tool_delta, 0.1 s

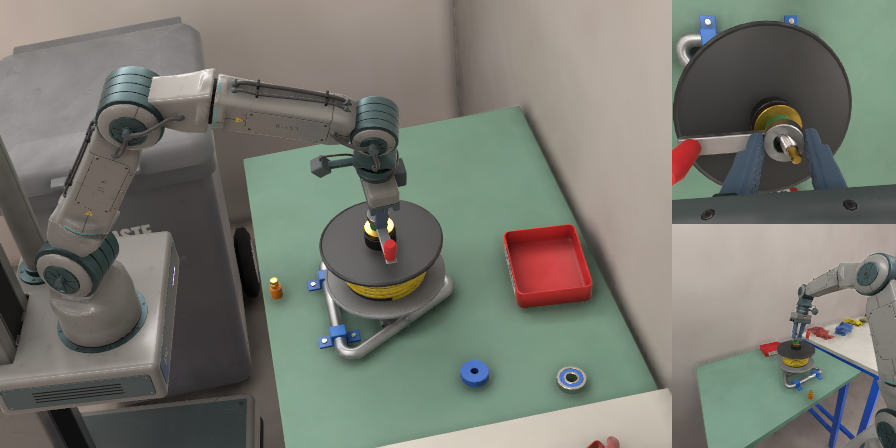R -70 1159 1276, -6 97 24, -19 -25 95, 35. Camera 1379, -8 68 73, 99 12 0

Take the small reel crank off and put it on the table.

R501503498513500500465
